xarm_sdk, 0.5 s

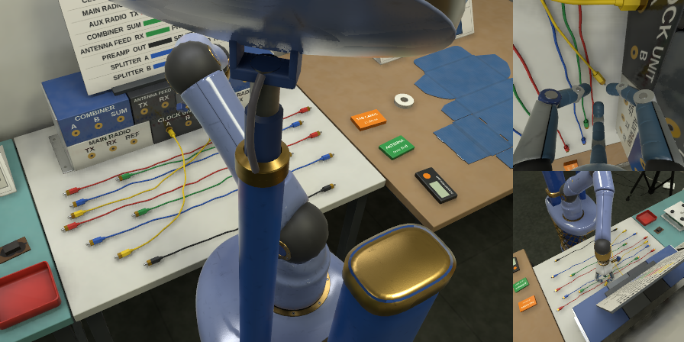R 592 -87 66, 21 -7 -98, 81 -54 21, 27, tips 0 -22 146, 19 11 147, -19 11 147. Base. Camera -390 350 1024, 59 -34 -73, -49 -87 2
arm.set_servo_cartesian([592.1, -87.3, 66.4, 167.7, -3.4, 56.9])
arm.set_gripper_position(164)
arm.move_thumb(0.0, -21.7, 146.2)
arm.move_index(18.7, 11.0, 146.6)
arm.move_middle(-18.7, 10.9, 146.7)
base.move(0.0, 0.0, 0.0)

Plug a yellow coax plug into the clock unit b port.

arm.set_servo_cartesian([594.1, -110.9, 63.9, 176.6, -5.1, 38.9])
arm.set_gripper_position(150)
arm.move_thumb(0.0, -20.7, 146.2)
arm.move_index(17.7, 10.0, 146.6)
arm.move_middle(-18.3, 10.5, 146.7)
base.move(0.1, 0.0, 0.0)
